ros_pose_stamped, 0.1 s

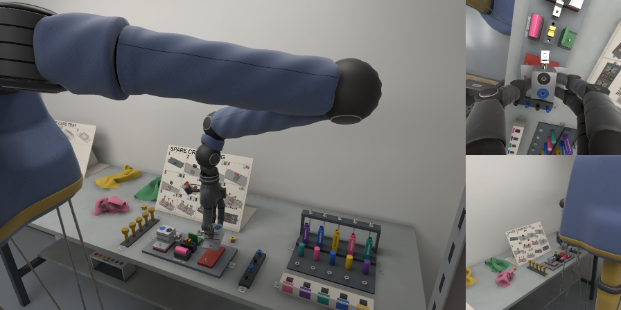R 459 -353 931, 1 -1 -100, 98 22 1, 38, tips 0 -31 176, 15 30 178, -15 30 178. Base. Camera -276 -783 1543, 83 40 -38, 42 -91 -3
pose: {position: {x: 0.4585, y: -0.3525, z: 0.9311}, orientation: {x: 0.625, y: 0.780, z: 0.001, w: 0.006}}
gripper: {position: 0.0377}
thumb: {thumb_x: 0.0000, thumb_y: -0.0306, thumb_z: 0.1759}
index: {index_x: 0.0152, index_y: 0.0296, index_z: 0.1776}
middle: {middle_x: -0.0152, middle_y: 0.0297, middle_z: 0.1777}
base: {forward: 0.0000, left: 0.0000, turn_left: 0.000}

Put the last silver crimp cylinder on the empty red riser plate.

pose: {position: {x: 0.4491, y: -0.3465, z: 0.9047}, orientation: {x: 0.698, y: 0.716, z: 0.001, w: 0.006}}
gripper: {position: 0.0232}
thumb: {thumb_x: 0.0000, thumb_y: -0.0043, thumb_z: 0.1661}
index: {index_x: 0.0152, index_y: 0.0088, index_z: 0.1708}
middle: {middle_x: -0.0152, middle_y: 0.0079, middle_z: 0.1709}
